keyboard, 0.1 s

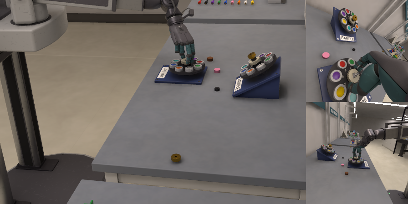R 83 756 1855, 0 100 0, 37 0 -93, 43, tips 15 15 122, 24 73 123, 6 73 123, -8 29 68, -18 31 61. Base. Camera 831, -3 45 89, 100 7 0

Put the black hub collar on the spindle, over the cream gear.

> d1 r14 s2 z7 thumb 0 2 0 ring 0 0 2 little 0 0 2
